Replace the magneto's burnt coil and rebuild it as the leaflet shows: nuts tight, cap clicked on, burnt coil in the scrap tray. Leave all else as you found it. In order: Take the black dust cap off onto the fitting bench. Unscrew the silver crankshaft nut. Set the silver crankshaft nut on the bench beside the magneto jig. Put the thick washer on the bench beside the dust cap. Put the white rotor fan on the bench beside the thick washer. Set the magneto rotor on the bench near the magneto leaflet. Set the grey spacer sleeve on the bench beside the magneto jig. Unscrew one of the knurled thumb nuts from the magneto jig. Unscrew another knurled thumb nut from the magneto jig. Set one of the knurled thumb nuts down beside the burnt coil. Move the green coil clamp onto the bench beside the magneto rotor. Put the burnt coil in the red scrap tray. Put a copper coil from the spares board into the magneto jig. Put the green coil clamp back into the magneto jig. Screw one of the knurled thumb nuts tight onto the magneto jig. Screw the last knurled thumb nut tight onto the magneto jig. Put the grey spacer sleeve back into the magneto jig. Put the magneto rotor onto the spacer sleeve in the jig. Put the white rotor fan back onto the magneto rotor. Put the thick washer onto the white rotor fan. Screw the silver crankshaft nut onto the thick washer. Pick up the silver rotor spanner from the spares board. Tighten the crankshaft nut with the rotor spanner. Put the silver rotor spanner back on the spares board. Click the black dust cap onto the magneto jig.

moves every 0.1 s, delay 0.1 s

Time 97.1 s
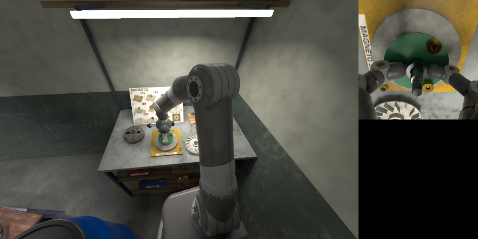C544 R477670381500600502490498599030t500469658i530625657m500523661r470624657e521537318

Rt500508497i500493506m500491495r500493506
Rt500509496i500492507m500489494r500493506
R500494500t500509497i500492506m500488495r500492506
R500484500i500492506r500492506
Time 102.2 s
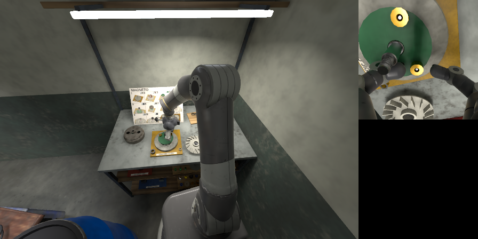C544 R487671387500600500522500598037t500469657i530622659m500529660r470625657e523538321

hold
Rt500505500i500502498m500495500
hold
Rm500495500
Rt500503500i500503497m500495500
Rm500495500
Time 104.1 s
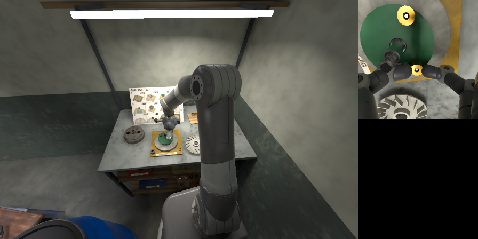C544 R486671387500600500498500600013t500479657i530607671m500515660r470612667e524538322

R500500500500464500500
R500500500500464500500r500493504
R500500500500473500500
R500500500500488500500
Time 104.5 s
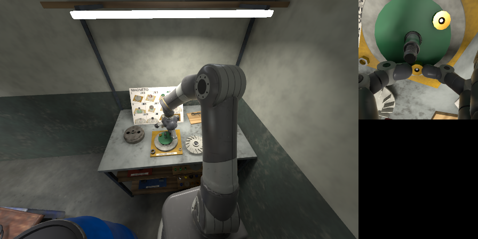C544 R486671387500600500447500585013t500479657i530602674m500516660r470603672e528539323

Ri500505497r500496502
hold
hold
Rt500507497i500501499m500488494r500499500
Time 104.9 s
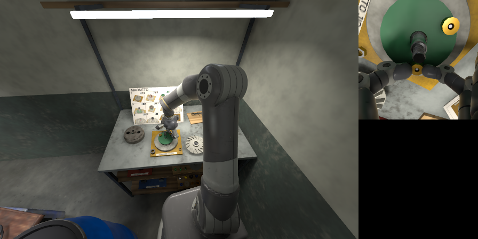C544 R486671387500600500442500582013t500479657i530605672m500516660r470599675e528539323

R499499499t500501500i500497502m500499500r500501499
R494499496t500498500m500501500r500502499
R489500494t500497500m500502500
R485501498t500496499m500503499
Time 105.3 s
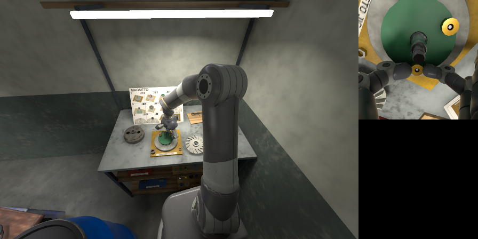C544 R485671386500600500442500582016t500477658i530602674m500517661r470600674e526539323

R489501506t500497500i500503498m500505500r500503499
R502500509t500499500i500512492r500513492
R514500509t500501500i500513491r500514491
R519500515t500503500
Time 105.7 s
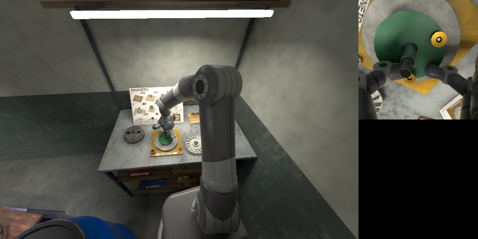C544 R482671388500600500442500582025t500472658i530607671m500521660r470607670e527540325

R517500518t500505499i500507495r500506496
R515500503t500507499
R514500485t500507498
R503499482t500503499i500503498r500502498
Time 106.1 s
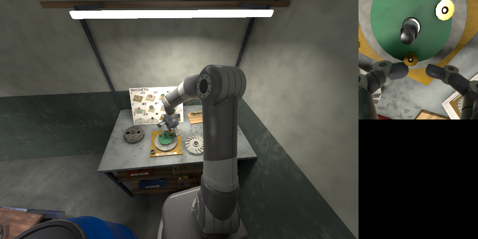C544 R489671390500600500442500582024t500474658i530616665m500522660r470616664e529540324

R489500488t500500499i500505496r500505496
R483501487t500499500i500505495r500506495
R485500485m500497499e497499498
R485500499
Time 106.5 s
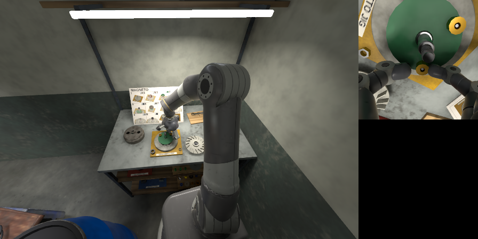C544 R486671384500600501442499582025t500477657i530619662m500525661r470620661e528537320

R485500517i500505496m500496498
R496501518i500505496m500499499r500502499
R512500512i500508493r500502498
R520500516i500504496m500501500
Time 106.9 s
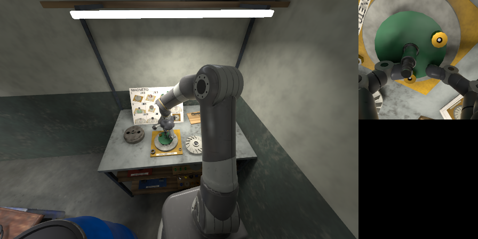C544 R482671387500600500442500582023t500475658i530621661m500521660r470623659e527540325

R522500521t500502500r500501499
R519501506t500506499r500504496
R514500484t500506498i500504496
R502499481t500503499i500505496
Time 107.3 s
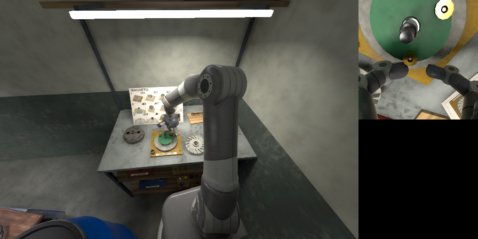C544 R490671390500600500442500582024t500475658i530620661m500522660r470621660e530539322

R489500488t500501500r500503497
R483501487t500499500i500505496m500499500
R485500484t500499500i500501498m500497500r500503497
R485500499r500503497
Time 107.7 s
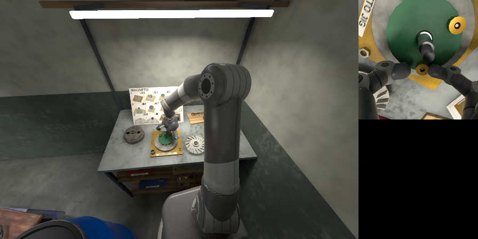C544 R486671384500600501442499582026t500476658i530625657m500525661r470620661e528537320

R485500518i500501499m500496499r500503497
R497501519i500503497m500499499r500503497
R512500512i500503497r500503497
R520499516t500502500i500505496m500501500r500503497
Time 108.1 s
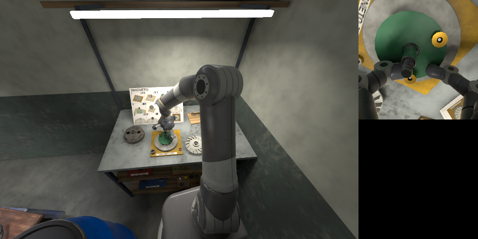C544 R482671388500600500442500582025t500473658i530621660m500521660r470619662e527540325

R519500519t500504499i500503497r500503497
R516500503t500507498r500503497
R514500484t500507497i500504496
R503499482t500503499r500505496
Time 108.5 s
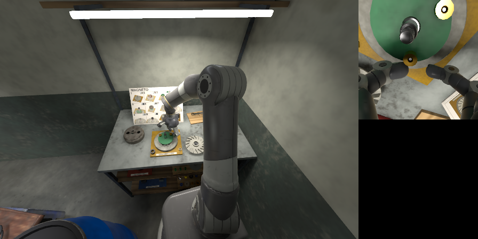C544 R490671390500600500442500582023t500475658i530620661m500522660r470616664e530539322

R488500488t500500499i500505496
R483501487t500499501m500499500
R485500484i500504496r500505496
R485500499i500502498m500496499r500505496
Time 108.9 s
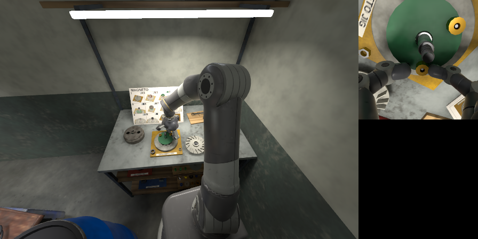C544 R487671384500600501442499582025t500477657i530623659m500525661r470620661e528538321

R485500518i500501499m500496498
R497501519m500499500
R512500511r500502498
R520499516
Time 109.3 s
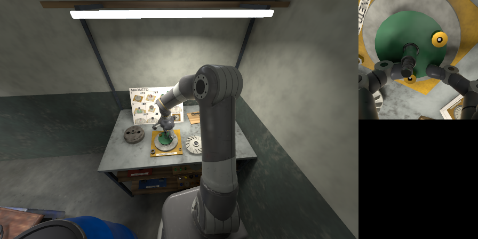C544 R482671387500600500442500582024t500474659i530625657m500522660r470623659e527540324

R520500520t500504498
R516501504
R513500483t500506497e510493489
R503498481t500502499e504493490
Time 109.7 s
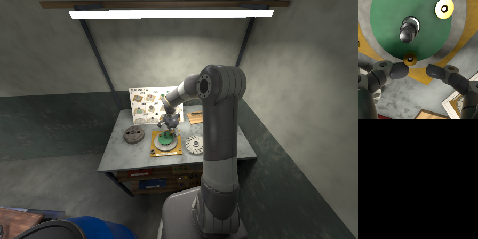C544 R490671390500600500442500582023t500475658i530625657m500522660r470623659e530539323

R489499488e496497495
R482501487t500499501m500499499e493499497
R484501484e493498496
R485500499m500496498
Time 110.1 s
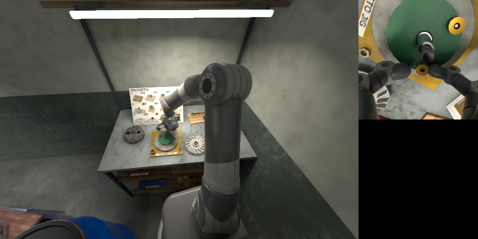C544 R486670384500600501442499582025t500476658i530625657m500525661r470623659e528537321

R485500518
R497501519
R512500512
R520499515
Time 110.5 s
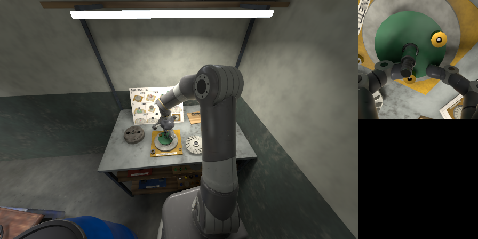C544 R482671387500600500442500582024t500474659i530625657m500522660r470623659e527540325

R521500520
R518501505t500507497
R515500484t500507497
R502498481t500503498
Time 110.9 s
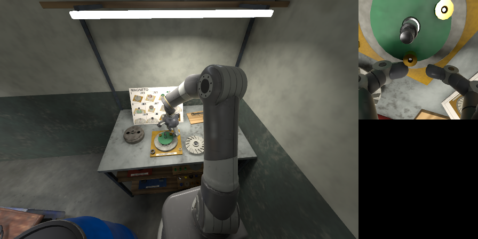C544 R490671390500600500442500582023t500475658i530625657m500522660r470623659e530539322

R488499488t500501500
R483501487t500499501m500499500
R485501484
R489500494t500499500m500496499
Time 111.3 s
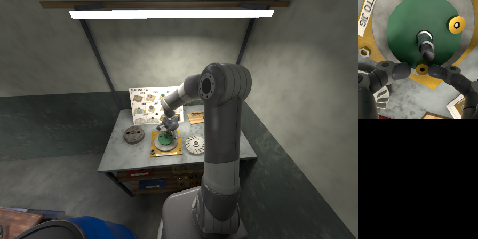C544 R486670384500600501442499582025t500477658i530625657m500526661r470623659e528537320

R494500509m500496498
R502500513m500499499
R509500510
hold
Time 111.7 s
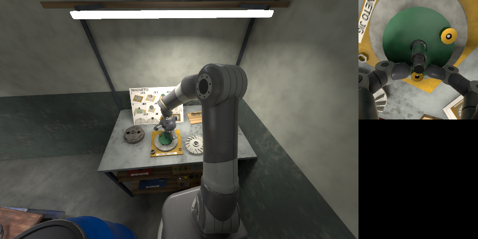C544 R485671386500600500442500582022t500476658i530625657m500522660r470623659e528539323

R502500502
hold
R501500500
R500500499
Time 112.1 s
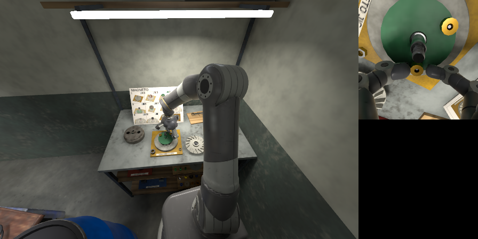C544 R486671387500600500442500582022t500476658i530625657m500522660r470623659e528539323

R494500496
R489500494
R487500500
R489500507
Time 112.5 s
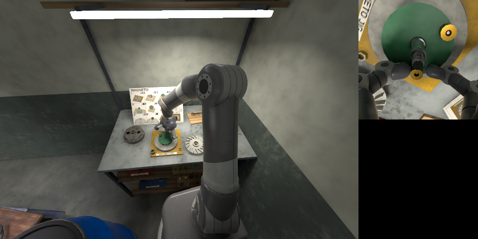C544 R483671386500600500442500582022t500476658i530625657m500522660r470623659e526539323

R501500509
R514500510
R520500516
R521500521t500504499
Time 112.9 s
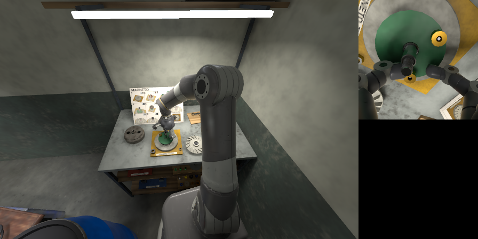C544 R484670389500600500443500582027t500471659i530625657m500522660r470623659e528540325

R518501505t500507498
R514500484t500507498
R502499481t500503499
R488500488t500501500
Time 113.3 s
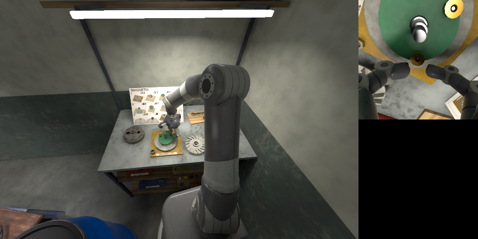C544 R491670388500600501442499582022t500477658i530625657m500522660r470623659e529538322

R483501487t500499500m500499500
R485500485
R485500499
R485500517m500497499
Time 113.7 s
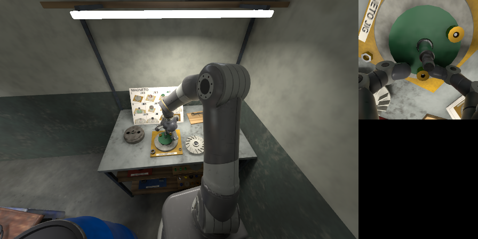C544 R484670383500600501442500582023t500476658i530625657m500523660r470623659e526538322

R498501519m500499500
R512500512
R520499516t500501500
R521500521e512505507
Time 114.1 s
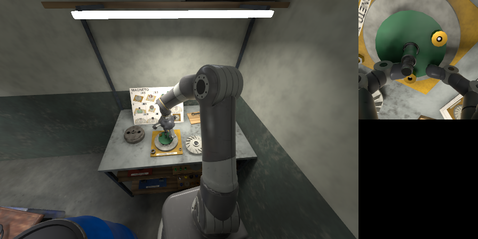C544 R484670389500600500443500582027t500472659i530625657m500522660r470623659e527540325

R517501505t500507498
R514500484t500507498
R502499481t500503499
R489500488t500501500
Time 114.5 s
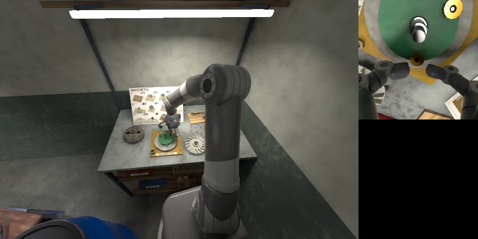C544 R491670388500600501442499582022t500476658i530625657m500522660r470623659e530538322

R483501487t500499500
R484500484m500498499
R484500499
R485500517m500497498
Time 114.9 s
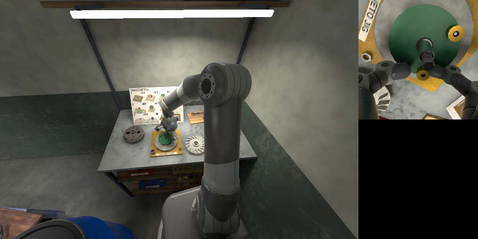C544 R484670383500600501442500582023t500476658i530625657m500523661r470623659e527538322

R498501518m500499500
R512500512
R520499516
R521500521
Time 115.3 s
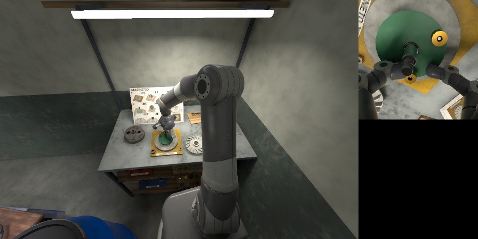C544 R484670389500600500443500582027t500472659i530625657m500522660r470623659e528540326

R517501505t500507498
R514500484t500507498
R503499481t500503499
R489500488t500501500
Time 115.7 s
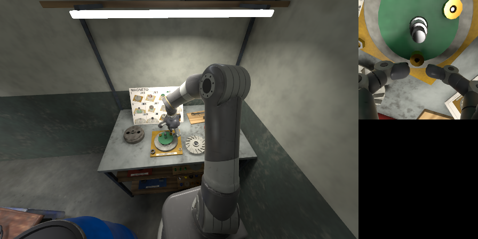C544 R491670388500600501442499582022t500477658i530625657m500522660r470623659e530538322

R483501487t500499500
R484500484m500498499
R484500499m500496498
R485500517
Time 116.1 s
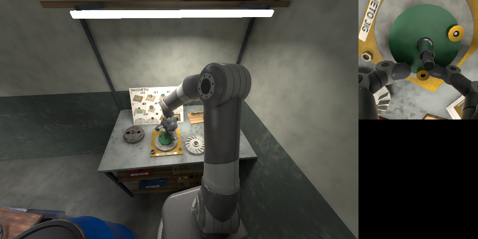C544 R484670383500600501442500582023t500476658i530625657m500523661r470623659e527538322

R497501518
R512500512m500500501
R518499515
R516500519
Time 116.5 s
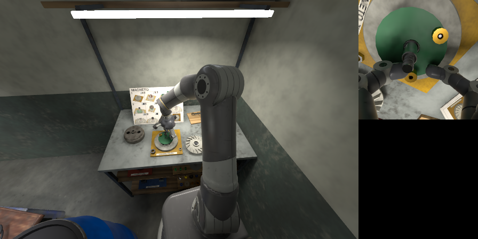C544 R484670389500600500443500582027t500472659i530625657m500522660r470623659e528540325

R510501508t500506499
R505500492t500507498
R499499486
R493500489t500501500
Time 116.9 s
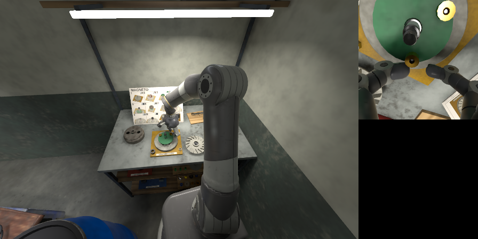C544 R488670390500600501442499582022t500476658i530625657m500522661r470623659e529539323

R493501494t500499500m500500499
hold
Rt500499500
R500500501
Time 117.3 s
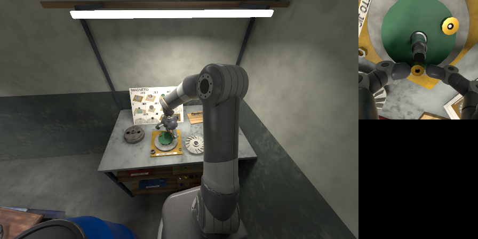C544 R486670387500600501442499582022t500476658i530625657m500522660r470623659e528539323

Rt500504500m500496500r500502498
Rt500501500
Rm500495500
Rt500499500m500495500
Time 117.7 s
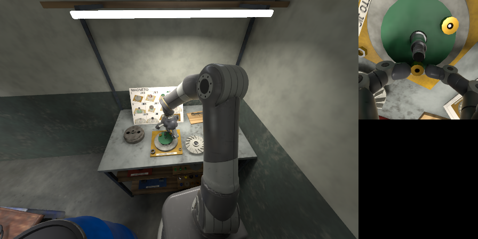C544 R486670387500600500442500582019t500477658i530625657m500519660r470622659e528539323

Rt500502499i500499501m500498499r500502498
Rt500505498i500495504m500494497r500499500
Rt500509496i500493506m500490494r500496504
Rt500509496i500493506m500488494r500493506
R500500500500503500500t500509496i500492506m500488494r500493505
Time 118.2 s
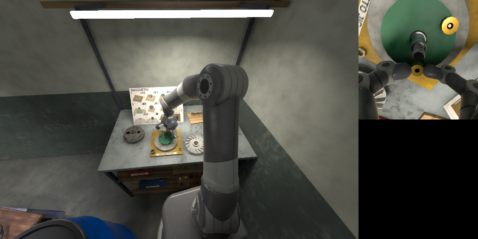C544 R486670387500600500442500582015t500478657i530619662m500517659r470617664e528539323

R500499500500520500500i500492506r500493505
R500498500500535500500i500492506r500493505
R500498500500525500500i500492505r500493505
R500500500500505500500i500492505r500494504
